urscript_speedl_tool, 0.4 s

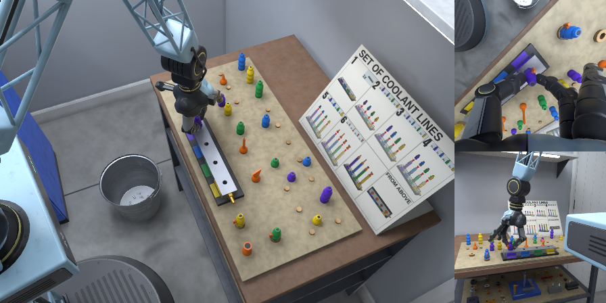R -87 876 698, 4 99 13, 36 -14 92, 15, tips 0 -19 174, 30 108 170, 0 19 177, -30 95 176. Base. Camera 957, 0 83 56, 100 0 0

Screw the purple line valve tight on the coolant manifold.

speedl(in_tool([0.006, -0.001, 0.000, -0.01, -0.22, 1.50]), a=5)
rq_move(255)
set_thumb([0.000, 0.000, 0.000])
set_index([0.000, 0.000, 0.000])
set_middle([0.000, 0.000, 0.000])
set_ring([0.000, 0.000, 0.000])
set_base([0.000, 0.000, 0.000])
